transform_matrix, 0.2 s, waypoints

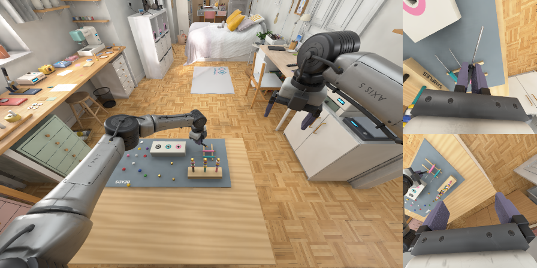R 624 -13 431, 0 0 -100, 0 -100 0, 94. L 637 316 79, 0 -3 -100, 100 -3 0, 11. Base. Camera 227 41 701, 56 35 -75, 53 -85 0
right matrix: 1.000 0.000 0.000 0.624 0.000 -1.000 0.001 -0.013 0.000 -0.001 -1.000 0.431; gripper: 0.094
left matrix: 0.027 1.000 0.001 0.637 0.999 -0.027 -0.027 0.316 -0.027 0.002 -1.000 0.079; gripper: 0.011
base: 0.000 0.000 0.000

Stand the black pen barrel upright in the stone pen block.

right matrix: 1.000 0.000 0.000 0.624 0.000 -1.000 0.000 -0.013 0.000 0.000 -1.000 0.430
left matrix: 0.316 0.949 0.018 0.620 0.947 -0.316 0.055 0.338 0.058 0.000 -0.998 0.093; gripper: 0.000
